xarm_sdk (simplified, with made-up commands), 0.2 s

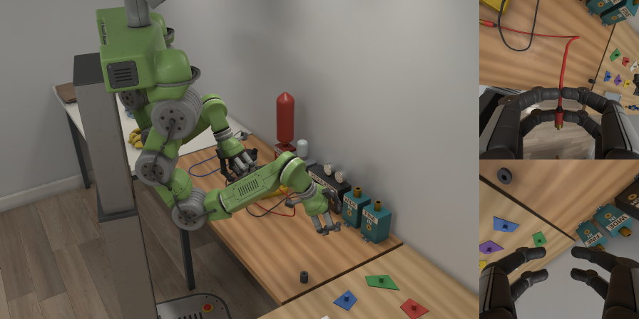R 483 -307 192, 57 -1 -82, 43 86 29, 34, tips 19 -25 131, 18 25 131, -18 24 131, -18 -25 130. L 280 -48 220, 25 -33 -91, 46 -78 41, 0, tips 19 9 130, 18 -6 129, -18 -10 130, -18 12 129. Base. Camera -49 -1303 1061, 22 83 -51, 96 -28 -5
right.set_servo_cartesian([483.1, -307.1, 191.7, 160.7, 29.6, 143.6])
right.set_gripper_position(227)
right.move_thumb(18.9, -25.0, 130.8)
right.move_index(18.4, 24.6, 130.6)
right.move_middle(-18.4, 24.4, 131.0)
right.move_ring(-18.4, -24.5, 130.4)
left.set_servo_cartesian([280.5, -48.5, 220.3, 155.7, -2.6, 31.8])
left.set_gripper_position(0)
left.move_thumb(19.2, 8.7, 129.8)
left.move_index(18.4, -6.0, 128.8)
left.move_middle(-18.4, -10.4, 130.0)
left.move_ring(-18.4, 11.8, 129.4)
base.move(0.0, 0.0, 0.0)

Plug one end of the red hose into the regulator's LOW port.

right.set_gripper_position(228)
right.move_thumb(18.8, -25.8, 130.6)
right.move_index(18.4, 25.1, 130.6)
right.move_middle(-18.4, 24.3, 131.1)
right.move_ring(-18.4, -24.8, 130.4)
left.set_servo_cartesian([287.3, -88.1, 262.6, 149.4, 6.3, 44.7])
left.move_thumb(18.8, -12.3, 112.6)
left.move_index(18.4, 23.0, 103.5)
left.move_middle(-18.4, 23.4, 101.6)
left.move_ring(-18.4, -21.2, 103.4)
